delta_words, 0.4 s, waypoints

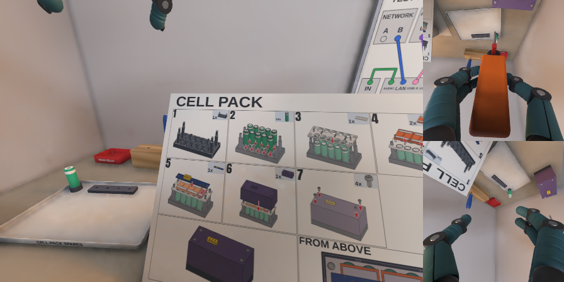R -102 -89 181, -41 76 51, -74 6 -68, 79, tips 0 -49 146, 12 47 147, -12 47 147. L -404 -150 146, 10 81 58, -99 0 16, 35, tips 0 25 145, 12 -27 146, -12 -27 146. Base. Head -7 19. Camera 265, 0 32 95, 100 0 0

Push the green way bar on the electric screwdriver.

R left 101 up 12 near 18 tipaway 14 ccw 20 tipleft 17 open 1t500500500i500500500m500500500 L near 1 tipaway 0 close 15t500471487i500526491m500526491 B500500500
